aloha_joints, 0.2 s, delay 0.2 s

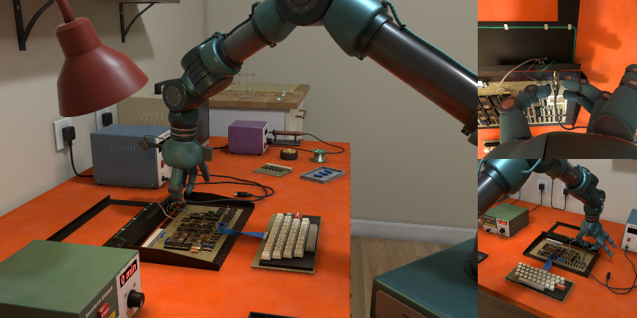R joints -25 51 79 2 44 67, 663 291 38, 10 2 -99, 72 -69 6, 18, tips 0 -19 128, 35 103 129, 12 16 131, -12 17 130, -35 102 129. Camera -307 740 429, 81 -51 -27, -53 -85 0
[-0.438, 0.890, 1.371, 0.036, 0.776, 1.176, 0.14, 0.000, -0.019, 0.128, 0.035, 0.103, 0.129, 0.012, 0.016, 0.131, -0.012, 0.017, 0.130, -0.035, 0.102, 0.129]

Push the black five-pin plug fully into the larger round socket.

[-0.419, 0.833, 1.453, 0.043, 0.700, 1.143, 0.19, 0.000, -0.023, 0.128, 0.035, 0.103, 0.129, 0.012, 0.020, 0.131, -0.012, 0.020, 0.130, -0.035, 0.102, 0.129]
